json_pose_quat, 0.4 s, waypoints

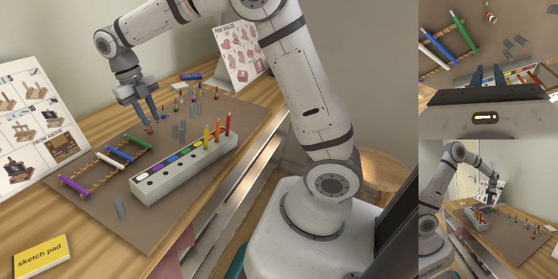R 550 52 121, -32 -10 -94, -31 -93 21, 24. Base. Camera 111 499 502, 38 -71 -59, -86 -50 5
{"arm": {"position": [0.550, 0.052, 0.121], "rotation": [0.081, 0.970, -0.172, -0.153], "gripper": 0.024}, "base": [0.000, 0.000, 0.000]}

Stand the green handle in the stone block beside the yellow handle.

{"arm": {"position": [0.612, 0.067, 0.076], "rotation": [0.000, 0.943, -0.023, -0.331]}}
